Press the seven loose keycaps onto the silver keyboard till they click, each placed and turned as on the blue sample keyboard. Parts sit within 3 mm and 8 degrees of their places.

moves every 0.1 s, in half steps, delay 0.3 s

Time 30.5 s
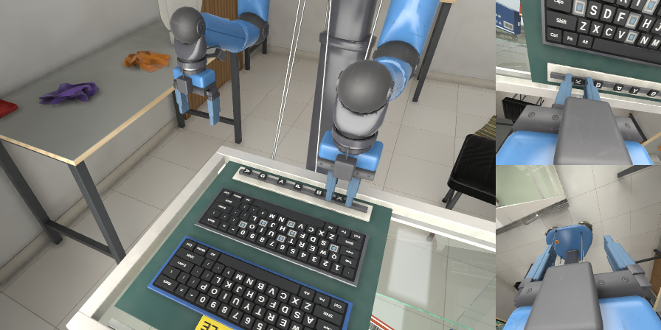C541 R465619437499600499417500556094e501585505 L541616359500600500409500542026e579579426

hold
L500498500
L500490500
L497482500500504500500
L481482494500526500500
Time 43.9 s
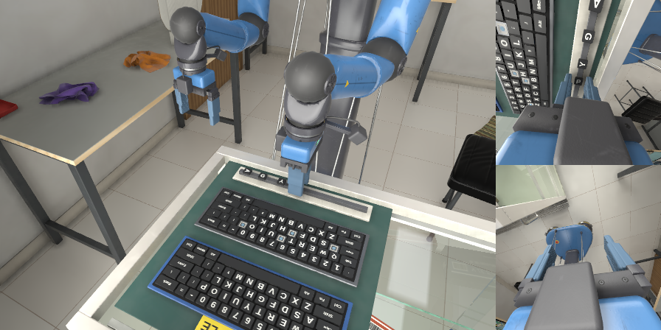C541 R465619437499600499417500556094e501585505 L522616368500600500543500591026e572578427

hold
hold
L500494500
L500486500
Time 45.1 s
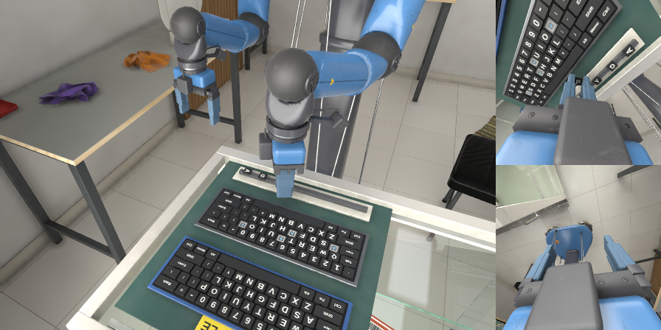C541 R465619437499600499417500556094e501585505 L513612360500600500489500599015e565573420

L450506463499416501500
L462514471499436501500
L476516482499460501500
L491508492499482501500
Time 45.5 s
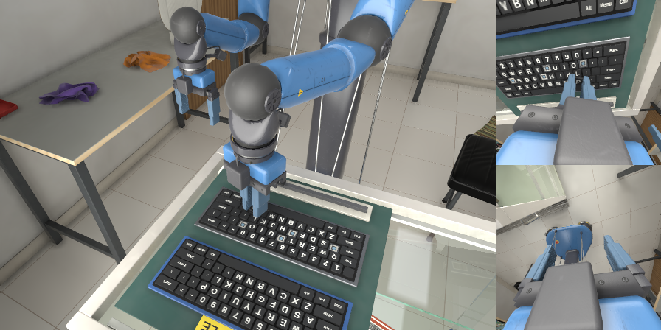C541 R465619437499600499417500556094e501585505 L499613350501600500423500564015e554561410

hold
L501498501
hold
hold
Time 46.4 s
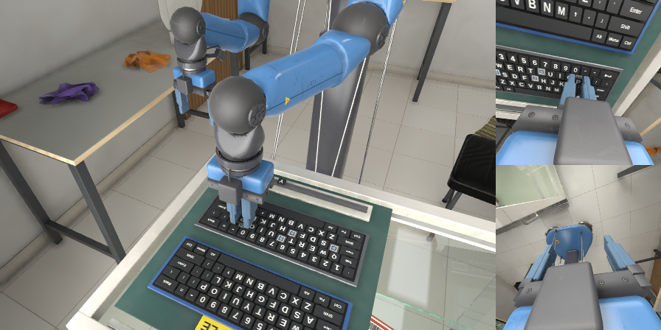C541 R465619437499600499417500556094e501585505 L495615346500600500409500542015e549554405

L500510503
L500506500500500500506
L500504500
hold
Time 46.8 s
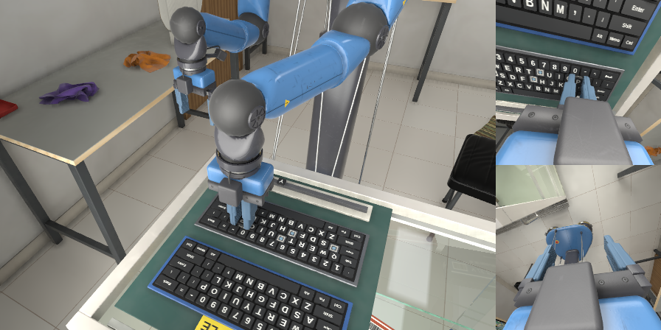C541 R465619437499600499417500556094e501585505 L495617347500600500409500542015e549554406

hold
hold
L500494500
L500490500500500500487
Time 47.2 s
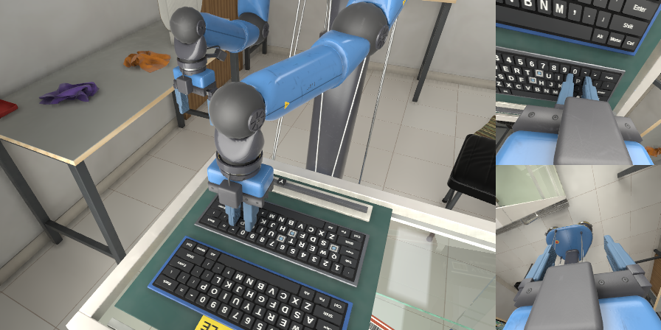C541 R465619437499600499417500556094e501585505 L495617347500600500409500542021e549554405

L500492500
hold
hold
hold
hold
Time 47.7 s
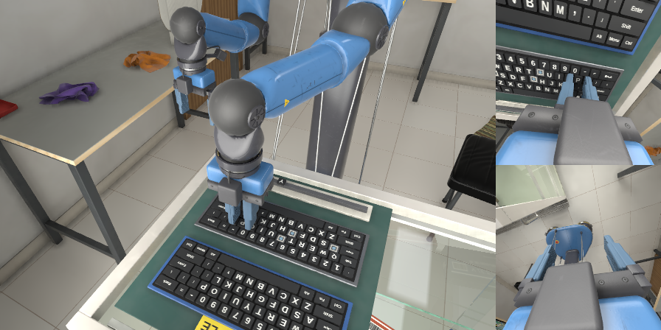C541 R465619437499600499417500556094e501585505 L495616347500600500409500542021e549554405

hold
hold
L501500501
L501504501
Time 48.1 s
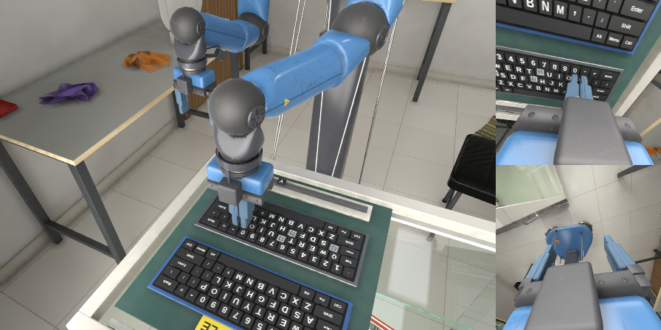C541 R465619437499600499417500556094e501585505 L495616347500600500409500542006e549554405

L500510500
L500514500
L501516501
hold
hold
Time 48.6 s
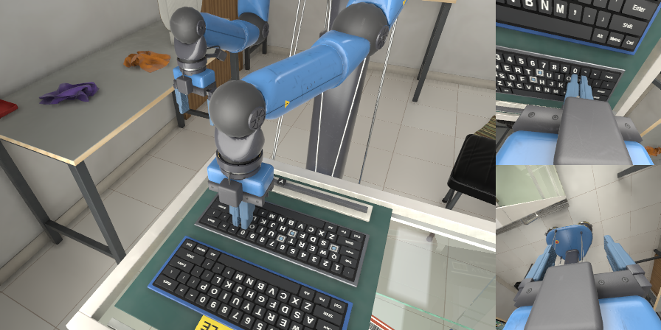C541 R465619437499600499417500556094e501585505 L495617347500600500409500542006e549554405

hold
L501498501501500499520
L504482504
L514468518
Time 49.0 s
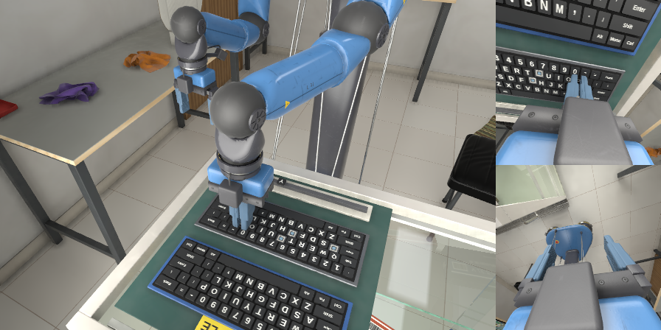C541 R465619438499600499417500556094e501585505 L495617347500600499409500542006e549554405

L530470538
L547482558
L556492572
L559500575
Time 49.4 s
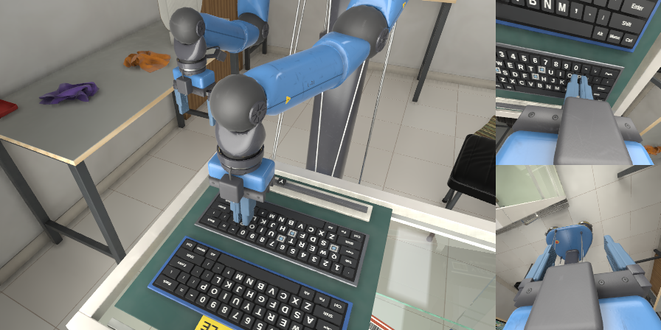C541 R465619437499600499417500556094e501585505 L496614348500600500409500542010e551557407

L555504568
L544508553
L530510538
L517506520
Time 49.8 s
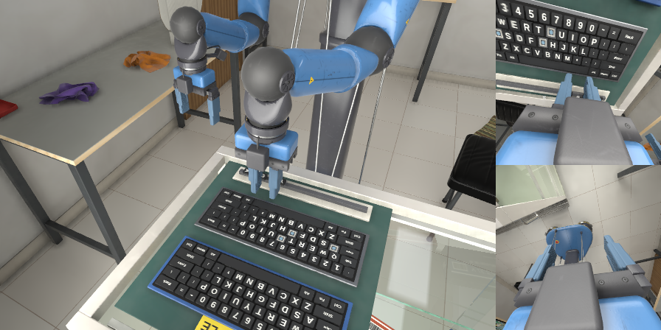C541 R465619437499600499417500556094e501585505 L507612363500600499409500542026e561571419

hold
L501500501
hold
L500502500
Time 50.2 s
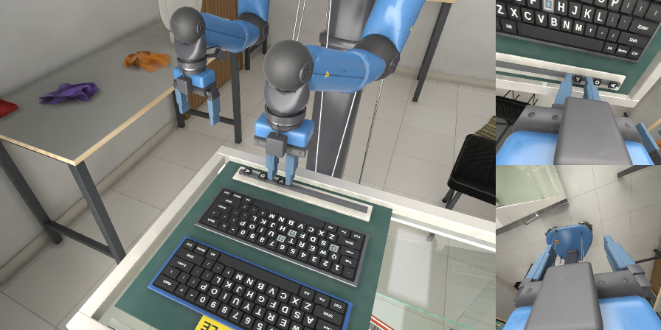C541 R465619437499600499417500556094e501585505 L514613371500600500409500542026e568576427

L501510501
L501516501
L501514501
L500508500
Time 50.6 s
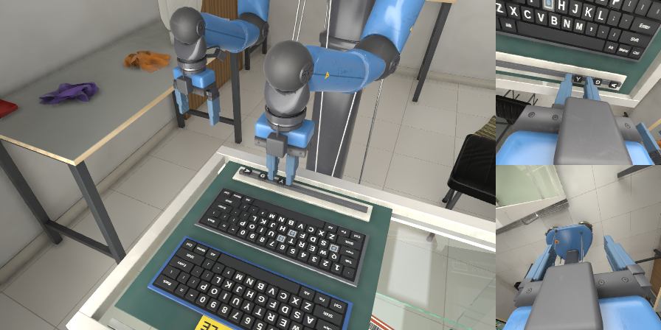C541 R465619437499600499417500556094e501585505 L514614371500600500409500542026e568576427

hold
hold
L500500500500500500487
hold
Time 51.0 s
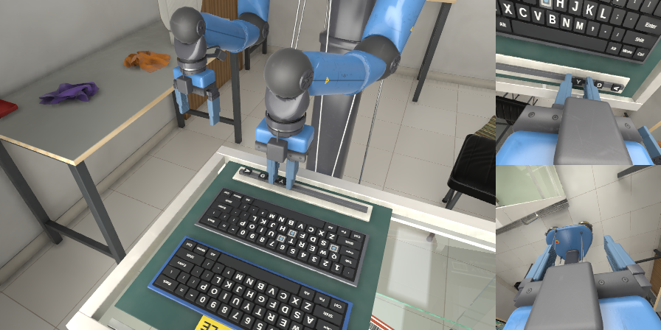C541 R465619437499600499417500556094e501585505 L515616371500600500409500542026e568577427

hold
hold
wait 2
L501498501
L501490501
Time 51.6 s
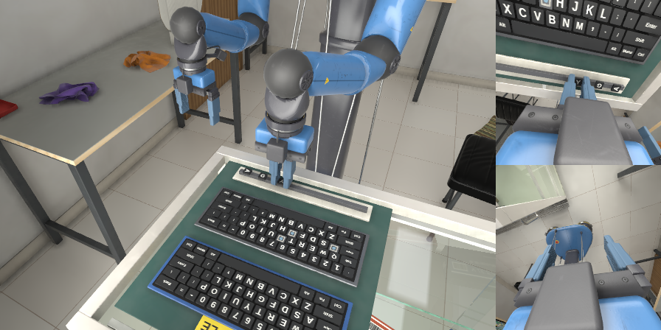C541 R465619437499600499417500556094e501585505 L515617371500600500409500542015e568577427

L500482497
L497480476
L493482451
L493490424
L490498406
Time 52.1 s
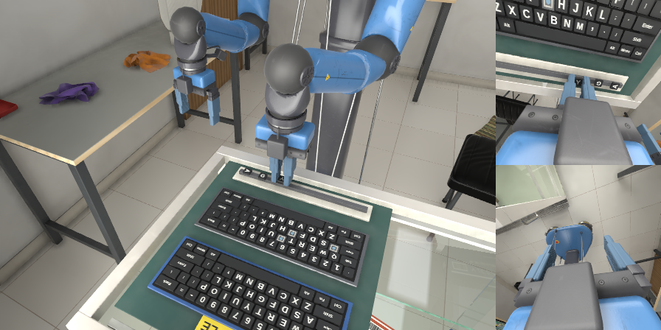C541 R465619437499600499417500556094e501585505 L515614371500600500409500542015e568577427

L492502401
L492504410
L494510428
L496514451
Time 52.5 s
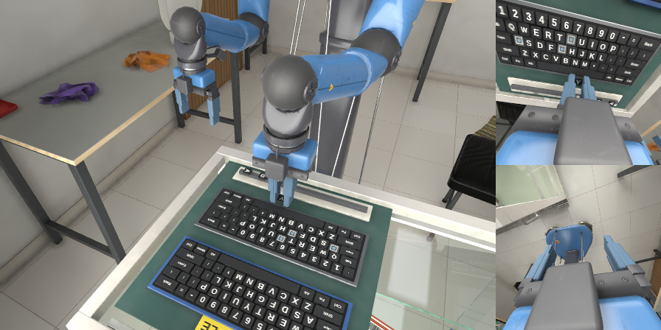C541 R465619437499600499417500556094e501585505 L513612353501600500409500542015e563570416

L499510475
hold
hold
L499500501
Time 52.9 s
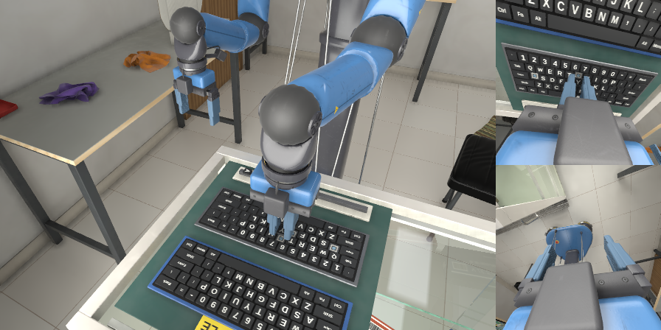C541 R465619437499600499417500556094e501585505 L512615339501600501409500542015e559560404

hold
hold
L499506501
L499512501
L499512501
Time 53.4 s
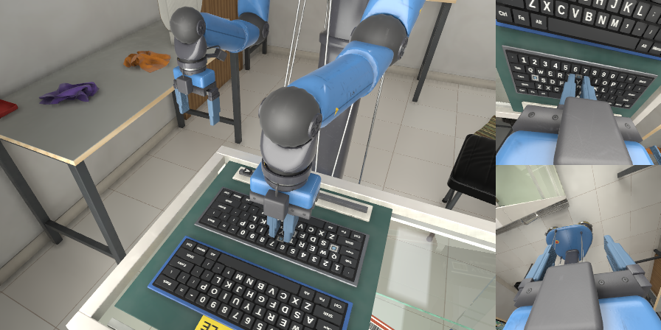C541 R465619437499600499417500556094e501585505 L512615339500600500409500542015e559559404

L500506500500500500506
hold
hold
hold
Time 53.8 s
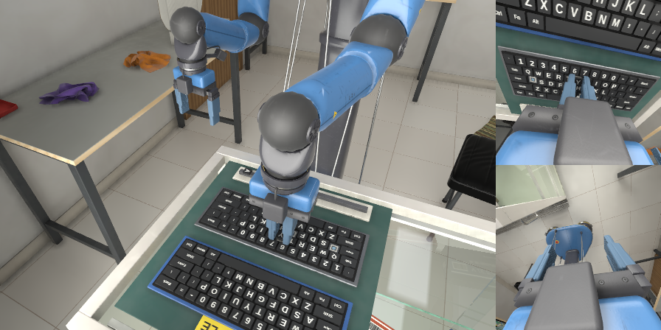C541 R465619437499600499417500556094e501585505 L512617339500600500409500542015e558559404

hold
hold
hold
L500494500
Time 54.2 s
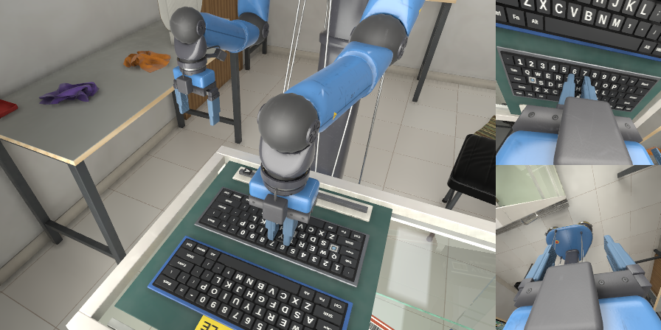C541 R465619437499600499417500556094e501585505 L512617339500600500409500542021e558559404

L500490500500500500486
L500492500
hold
hold
hold
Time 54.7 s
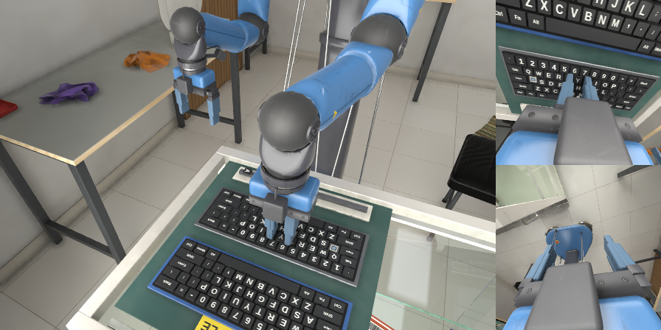C541 R465619437499600499417500556094e501585505 L512616339500600500409500542021e558559404

hold
hold
L500504500
L501510501
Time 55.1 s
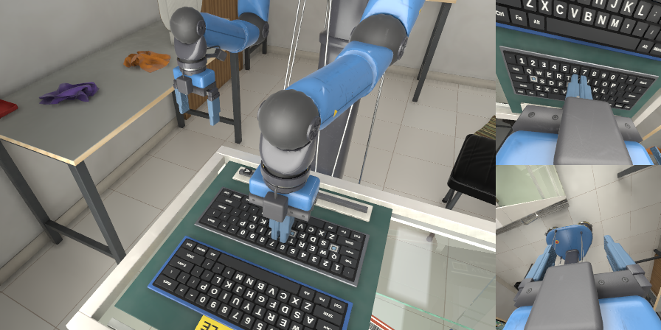C541 R465619437499600499417500556094e501585505 L512616339500600500409500542004e558559404

L501516501
L501516501
L501516501
hold
hold
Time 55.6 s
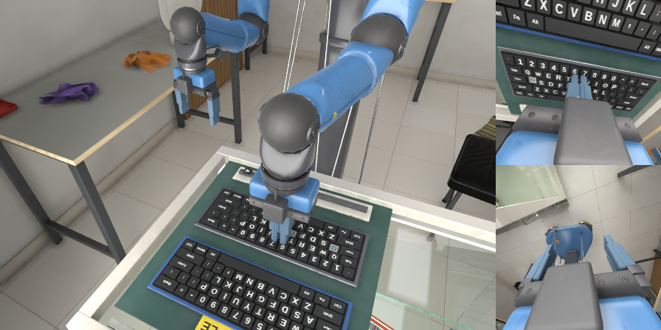C541 R465619437499600499417500556094e501585505 L512617339500600500409500542004e558559404

L501498501500500500522
L500482506500504500500
L495470520500524500500
L494470543500550500500
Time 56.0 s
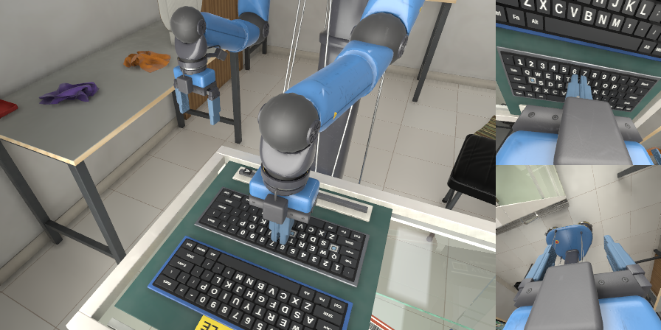C541 R465619438499600499417500556094e501585505 L512617339500600500409500542004e558559403

L492480566500576500500
L488492580500596500500
L485500586500604500500
L486502584501604499500
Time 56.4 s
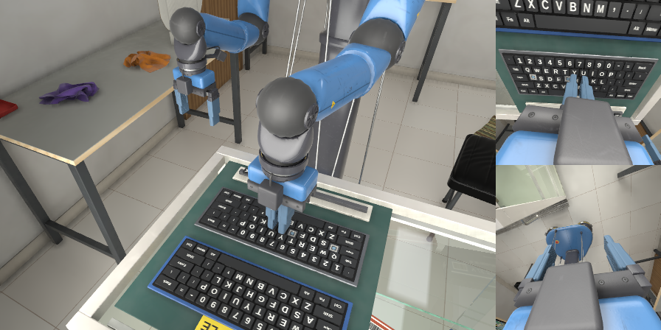C541 R465619437499600499417500556094e501585505 L511613343500600500419500559017e559562407

L488502580501600499500
L489502576500592500500
L491506561500574500500
L493508544501554499500
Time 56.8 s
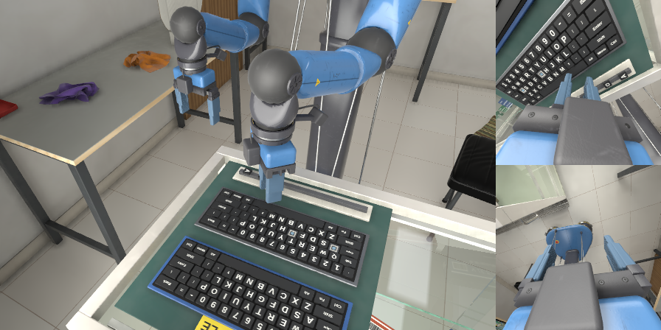C541 R465619437499600499417500556094e501585505 L508612362500600500482500598026e561570419

L497506521503528500500
L499502507
L500500500500500500500
hold
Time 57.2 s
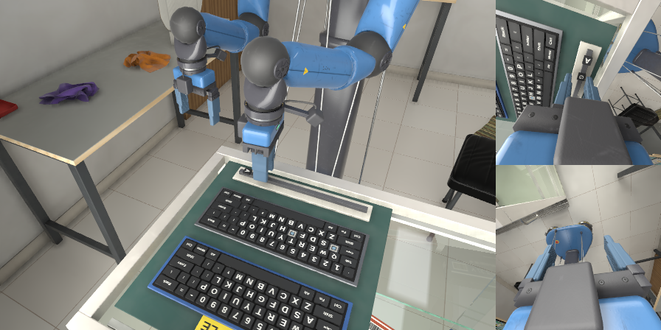C541 R465619437499600499417500556094e501585505 L505613375500600499539501592026e563575427

L500502500
L501508499
L501516499
L500514500
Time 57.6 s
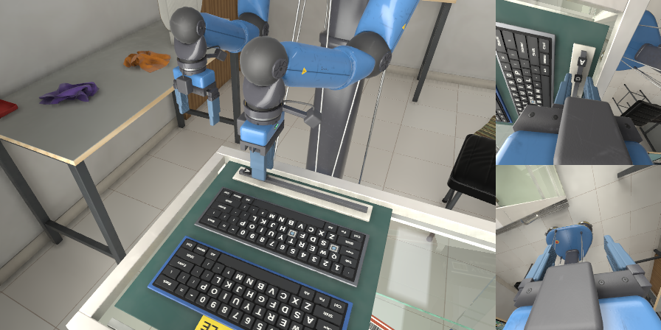C541 R465619437499600499417500556094e501585505 L505613376500600500542500591026e563575427

L499506499500500500486
L499502499
hold
L501500501
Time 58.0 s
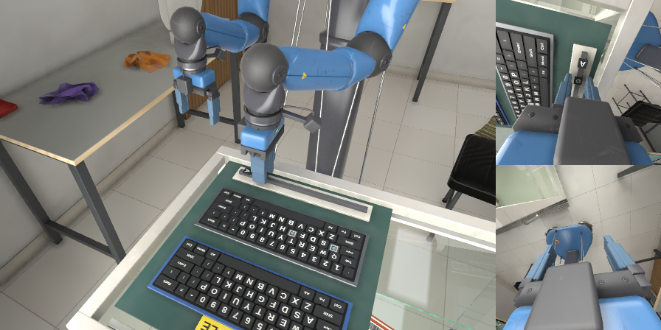C541 R465619437499600499417500556094e501585505 L505616376500600500542500591026e563575427

L501498501
L501490501
L501482499500496500500
L501480490500476500500
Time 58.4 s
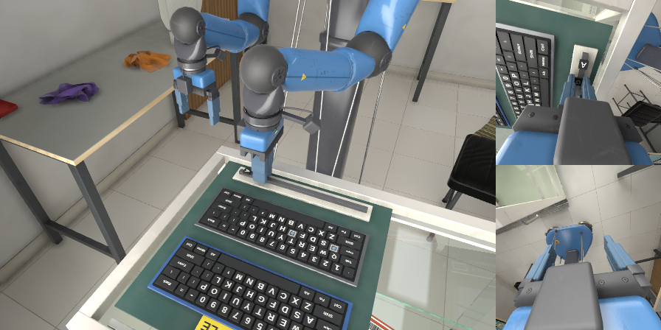C541 R465619437499600499417500556094e501585505 L505616375500600500542500591015e563575427

L506484481500452500500
L510490471500426500500
L512496462500406500500
L513498461500398500500
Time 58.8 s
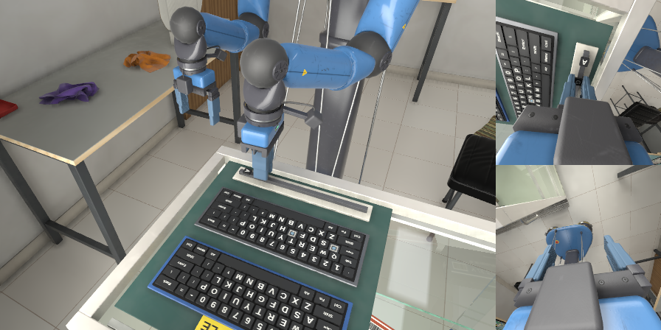C541 R465619437499600499417500556094e501585505 L505613375500600500535500594015e563574426

L513500461500396500500
L513500461500396500500
L513500461500398500500
L513500461500396500500
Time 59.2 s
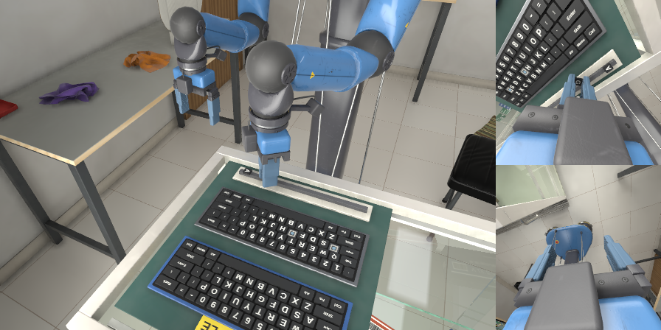C541 R465619437499600499417500556094e501585505 L508612367500600500470500595015e563573422

L513498461497396500500
L513498461499396499500
L512500462500396500500
L513498461499396501500
